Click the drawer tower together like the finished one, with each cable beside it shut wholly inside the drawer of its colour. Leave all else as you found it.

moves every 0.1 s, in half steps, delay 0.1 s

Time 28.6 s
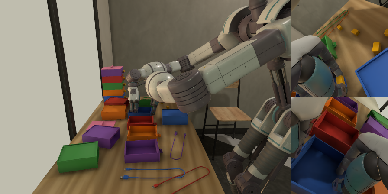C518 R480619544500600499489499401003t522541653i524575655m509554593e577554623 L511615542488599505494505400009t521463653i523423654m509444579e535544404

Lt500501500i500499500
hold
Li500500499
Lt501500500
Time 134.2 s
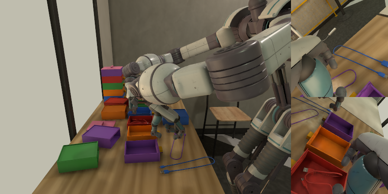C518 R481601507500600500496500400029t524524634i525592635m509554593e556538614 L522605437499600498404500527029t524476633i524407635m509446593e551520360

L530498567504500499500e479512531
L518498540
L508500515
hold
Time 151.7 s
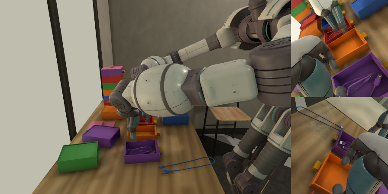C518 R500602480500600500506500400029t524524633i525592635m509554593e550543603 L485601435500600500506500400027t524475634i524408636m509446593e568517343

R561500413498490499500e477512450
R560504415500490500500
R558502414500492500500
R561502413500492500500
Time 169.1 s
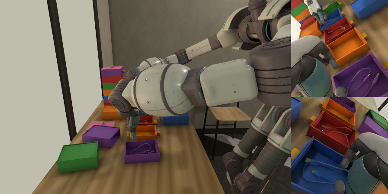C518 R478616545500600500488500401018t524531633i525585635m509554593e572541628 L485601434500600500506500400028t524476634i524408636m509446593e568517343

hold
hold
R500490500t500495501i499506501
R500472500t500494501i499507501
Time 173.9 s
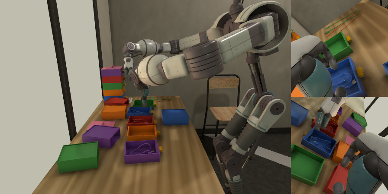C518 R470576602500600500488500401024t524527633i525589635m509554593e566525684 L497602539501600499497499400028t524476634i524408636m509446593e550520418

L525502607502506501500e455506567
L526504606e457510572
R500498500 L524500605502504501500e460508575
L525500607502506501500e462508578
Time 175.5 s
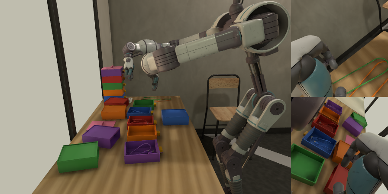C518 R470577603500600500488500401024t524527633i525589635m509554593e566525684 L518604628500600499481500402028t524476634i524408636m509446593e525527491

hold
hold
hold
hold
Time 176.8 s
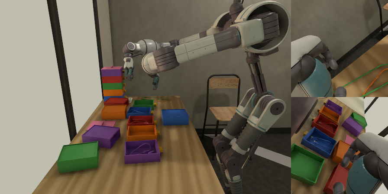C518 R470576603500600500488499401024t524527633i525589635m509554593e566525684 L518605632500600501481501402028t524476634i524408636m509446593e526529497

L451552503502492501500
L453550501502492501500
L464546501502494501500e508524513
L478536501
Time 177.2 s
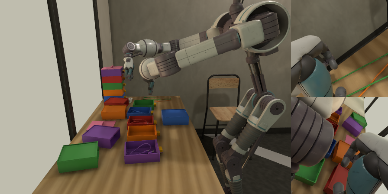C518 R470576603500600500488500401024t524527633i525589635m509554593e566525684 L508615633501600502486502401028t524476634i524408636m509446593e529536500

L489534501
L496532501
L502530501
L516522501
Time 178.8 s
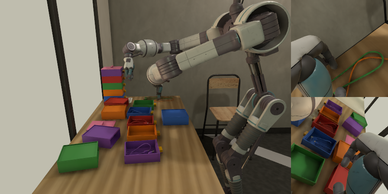C518 R470576603500600500488500401024t524527633i525589635m509554593e566525684 L527626636500600502487502401029t523476633i525408635m509446593e530540502

Lt502500500
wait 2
L500504500
Lt502500501
Lt501498501i500501501
Lt501495501i501504501
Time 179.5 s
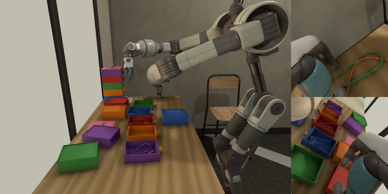C518 R470576603500600500488500401024t524527633i525589635m509554593e566525684 L527626636500600502487502401028t524476633i525408635m509446593e530540502

Li501505500
Lt500495500i500505500
Li500505500
Li500505500
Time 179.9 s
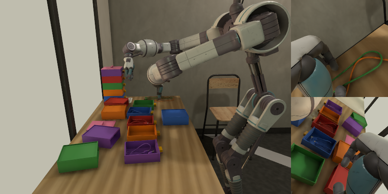C518 R470576603500600500488500401024t524527633i525589635m509554593e566525684 L527626636500600502487502401022t524473634i525413635m509446593e530540502

Lt501496500i501505500
Li501505500
Lt500496500i500505501
Lt500496500i500505501
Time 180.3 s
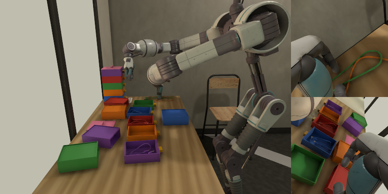C518 R470576603500600500488500401024t524527633i525589635m509554593e566525684 L527626636500600502487502401016t524470633i526420635m509446593e530540502

Lt500495500i500505500
Lt500495500i500505500
Lt500495500i500505500
Li500505500
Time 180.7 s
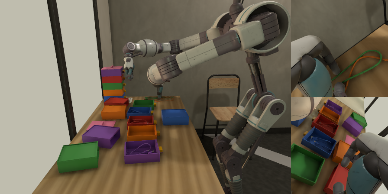C518 R470576603500600500488500401024t524527633i525589635m509554593e566525684 L527626636500600502487502401009t524466634i527426635m509446593e530540502

Lt500496499i500505500
Lt500496499i500505500
Lt500495500i500505500
Lt500495500i500504500
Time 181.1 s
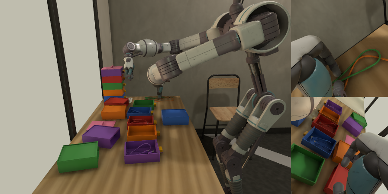C518 R470576603500600500488500401024t524527633i525589635m509554593e566525684 L527626636500600502487502401002t524461633i527432635m509446593e530540502

Lt500495500i500504500
Lt501495500i501504500
Lt501495500i501504499
Lt500495500
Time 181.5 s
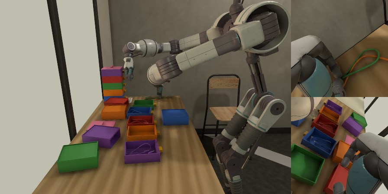C518 R470576603500600500488500401024t524527633i525589635m509554593e566525684 L527626636500600502487502401000t524457634i528436635m509446593e530540502

Lt500498499i500501499
Lt500496498i500504498m500500498
Lt501496498m500501496
hold
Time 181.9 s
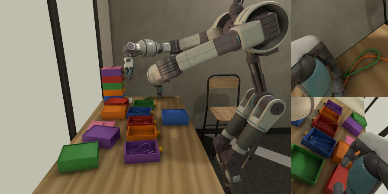C518 R470576603500600500488500401024t524527633i525589635m509554593e566525684 L527626636500600502487502401000t524456633i528437635m509446592e530540501

Lm500500496
L498496499m500500496
L498488499m500500496
L498482499m500500496
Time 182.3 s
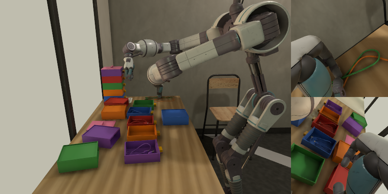C518 R470576603500600500488499401024t524527633i525589635m509554593e566525684 L527625636500600502487502401000t524455633i528437635m509446586e530540501

L498480499t501496498m500500496
L500478500m500499497
L499474502
L499470502m500499499
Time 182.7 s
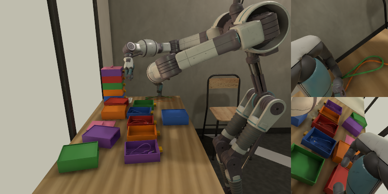C518 R470576603500600500488499401024t524527633i525589635m509554593e566525684 L527621636500600502487502401000t524455633i528437635m509446582e529538501

L500468500m500499499
L500480500
L500492500
hold
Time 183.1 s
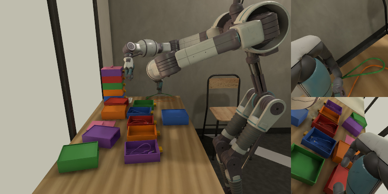C518 R470576603500600500488499401024t524527633i525589635m509554593e566525684 L527616636500600502487502401000t524455633i528437635m509445581e528535500

hold
hold
hold
hold
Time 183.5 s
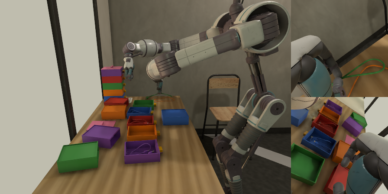C518 R470576603500600500488499401024t524527633i525589635m509554593e566525684 L527616636500600502487502401000t524455633i528437635m509445581e528535500

L500474500e492478497
L500444500e487460496
L497416501498500499500e485446495
L502408501i501504498e485446495
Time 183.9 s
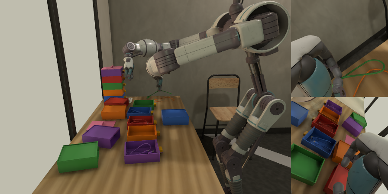C518 R470576603500600499488499401024t524527633i525589635m509554593e566525684 L527608636500600502487502401000t524455633i528437635m509445581e527531499

L501402498498500499500e485442495
L498404493497500501500
L493406477
L492412455498498499500
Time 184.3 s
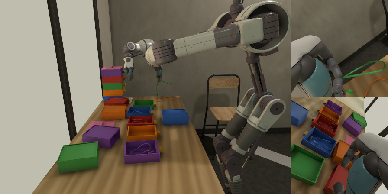C518 R470576603500600499488499401024t524527633i525589635m509554593e566525684 L527588635499600501487501401000t524455633i528437635m509445581e524519498

L486426428499496497500e492452430
L480440409498496499500e496458410
L478458396498496499500e504470398
L477470391499496497500e512482394
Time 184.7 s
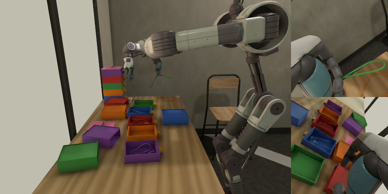C518 R470576603500600499488499401024t524527633i525589635m509554593e566525684 L524573620499600500490500401000t524455633i528437635m509445581e522510484

L475486391501496498500e519490392
L478506389499496497500e523500394
L477522391498496499500e527508399
L478526400498496499500e530512411
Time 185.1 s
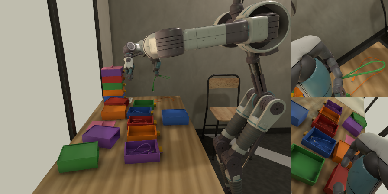C518 R470577603500600499488499401024t524527633i525589635m509554593e566525684 L519571597499600501493500400000t524455633i528437635m509445581e526507461

L482526420498496499500e528510429
L488520441e521506450
L494512468
hold
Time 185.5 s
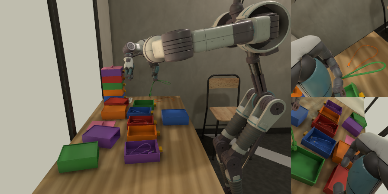C518 R470576603500600500488500401024t524527633i525589635m509554593e566525684 L516576581499600500495500400000t524455633i528437635m509445581e531509445

hold
hold
hold
hold
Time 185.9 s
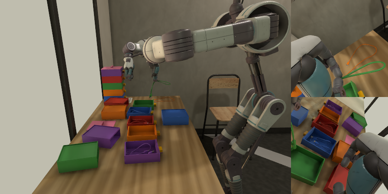C518 R470576603500600499488499401024t524527633i525589635m509554593e566525684 L516576581500600500495500400000t524455633i528437635m509445581e532510444

hold
hold
hold
hold
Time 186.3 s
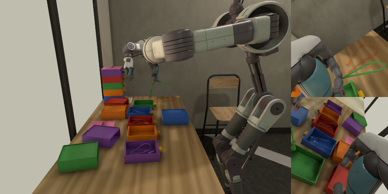C518 R470576603500600500488500401024t524527633i525589635m509554593e566525684 L516576581500600500495500400000t524455633i528437635m509445581e532509445

hold
hold
L500524500501498498500
L500548500
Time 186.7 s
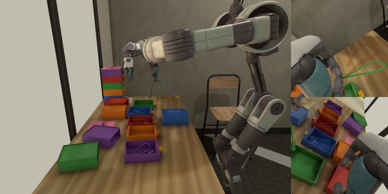C518 R470576603500600500488499401024t524527633i525589635m509554593e566525684 L516576581499600500495500400000t524455633i528437635m509445581e532509445

L498564499
L492562499e503528505
L485562499
L475556500
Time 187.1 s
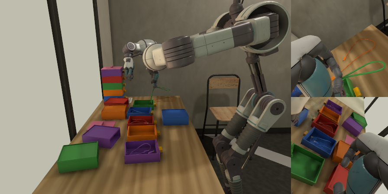C518 R470576603500600500488500401024t524527633i525589635m509554593e566525684 L515589581501600500496500400000t524455633i528437635m509445581e533516445

L463548503
L453540503
L444534503
L441528501e495512522
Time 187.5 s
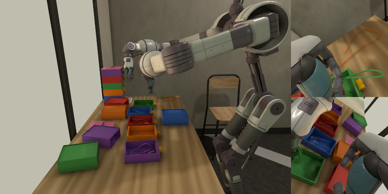C518 R470576603500600500488500401024t524527633i525589635m509554593e566525684 L507599581501600500496500400000t524455633i528437635m509445581e533522448

L441528501e494510523
L441528501
L444532503
L449532502
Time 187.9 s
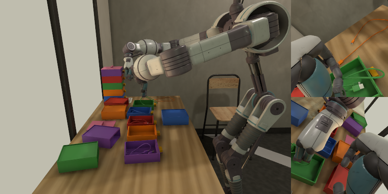C518 R470576603500600500488500401024t524527633i525589635m509554593e566525684 L494605582501600500496500400000t524455633i528437635m509445581e532526454

L455534502
L459534503
L468534500
L481534500e499512515
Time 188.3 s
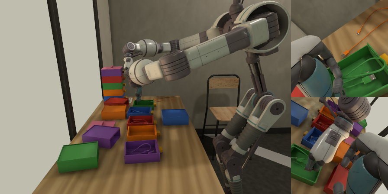C518 R470576603500600500488500401024t524527633i525589635m509554593e566525684 L485612582501600500496500400000t524455633i528437635m509445581e531531459

L489532501
L494530500
L500532500
L502528501
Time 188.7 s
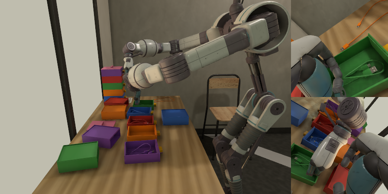C518 R470576603500600500488500401024t524527633i525589635m509554593e566525684 L483619582501600500496500400000t524455633i528437635m509445581e532534462

L500520500
L500506500
L500490500
L500480500
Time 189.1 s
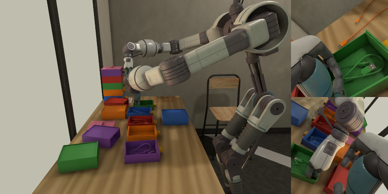C518 R470576603500600500488499401024t524527633i525589635m509554593e566525684 L483622582501600500496500400000t524455633i528437635m509445581e532537463

L500476500
L500478500
L500486500
hold
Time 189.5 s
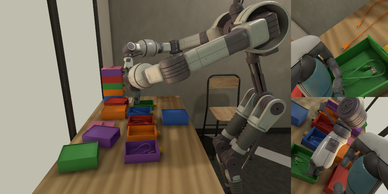C518 R470576603500600500488499401024t524527633i525589635m509554593e566525684 L483617582500600500496500400000t524455633i528437635m509445581e532535462

Lt500500499i499497499m500501503
Lt500507500i498486500m500500507
Lt500513501i497479500m500499509
Lt500512502i498482501m500500505
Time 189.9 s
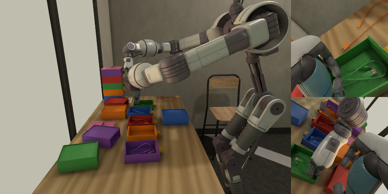C518 R470576603500600500488499401024t524527633i525589635m509554593e566525684 L483617582500600500496500400001t524459633i527429635m509445586e532534462

Lt500507500m500501506
hold
hold
hold
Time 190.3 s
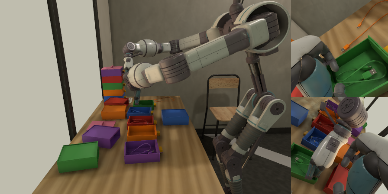C518 R470576603500600500488499401024t524527633i525589635m509554593e566525684 L483617582500600500496500400017t524468633i526415636m509446593e532534462

hold
hold
hold
R522500511500502500500t500497500i499503500 L500486500t500503500i499497500e497486497
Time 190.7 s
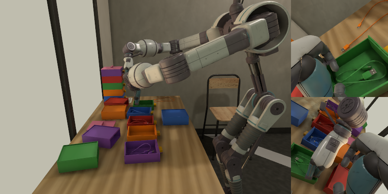C518 R470576603500600500488499401024t524527633i525589635m509554593e566525684 L483617582500600500496500400017t524468633i526415636m509446593e532534462

R547500522500504500500 L500470500t500505500i499496500e494476494
R574498537500508500500 L500450500t500504500
R589500544500508500500i500501500e584482566 L501440498
R596504549500508500500 L492430485
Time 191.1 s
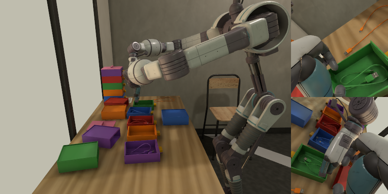C518 R481577608500600500484500401028t524525633i524592635m509554593e574524691 L483610582500600500496500400023t524472633i525411636m509446593e531531461

R596510547498508499500 L483424469
R597526545499510497500 L473430447e503462459
R592532545501510498500 L464434431e508462452
R589542544501508498500 L459438421e510468451
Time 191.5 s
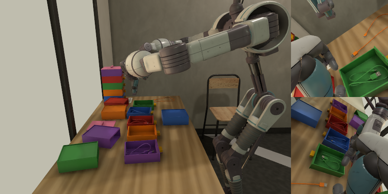C518 R501580618499600500477500403028t524524633i524592635m509554593e594520704 L479595574500600500496500400023t524472633i525411636m509446593e531523454

R585552541499508497500 L461440422e511472453
R584560540499508497500 L461440422e512470458
R580562539500508500500 L460440424e513470460
R576562538500506500500 L458438423e512470464
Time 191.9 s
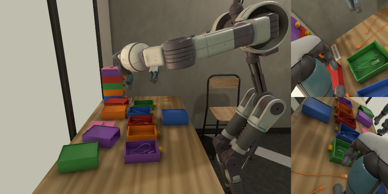C518 R518591627500600500471500404028t524524633i525592635m509554593e612515712 L471582558500600500496500400023t524472633i525411636m509446593e533517444

R571562534501506498500 L461442422e511474468
R556550527501506498500 L461438422e510472470
R542536520500504500500 L461438422e511470472
R523520512 L461440422e510472476
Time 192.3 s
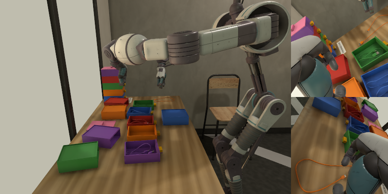C518 R532602633500600500467500406028t524524633i525592635m509554593e625511716 L463569541500600500496500400023t524472633i525411636m509446593e536511437

L458440423e509472480
L460442424e505472485
L461444426e504472487
L467448434
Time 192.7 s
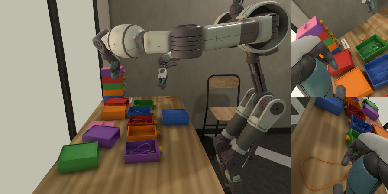C518 R534604634500600500467500406028t524524633i525592635m509554593e627509716 L454556525500600500496501400023t524472633i525411636m509446593e538505432

L475460449
L484476472
L495492490
hold
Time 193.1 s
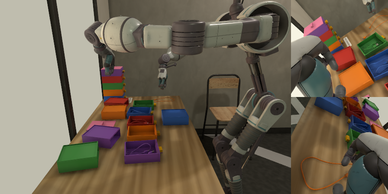C518 R534604634500600500467500406028t524524633i525592635m509554593e627509716 L450549516500600500496500400023t524473633i525411636m509446593e538502431

hold
hold
hold
R501500498
